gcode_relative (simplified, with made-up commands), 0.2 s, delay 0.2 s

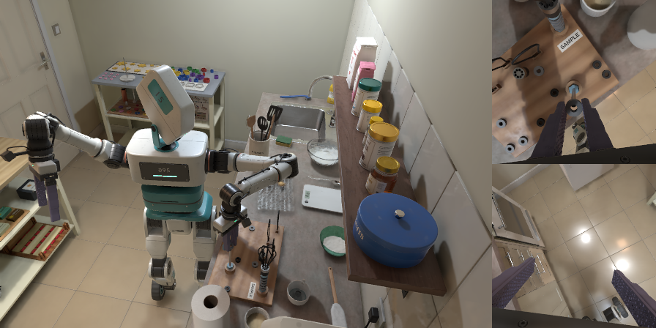R 487 -280 409, 34 0 -94, -66 -71 -25, 128. L 409 296 182, 0 0 -100, 77 -64 0, 26. Base. Camera 1213 342 1193, -79 0 -61, -3 100 4

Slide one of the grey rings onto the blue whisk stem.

T2 G91 G1 X-0.3 Y0.2 Z-20.7 A0.0 B0.0 C0.0 S22.2
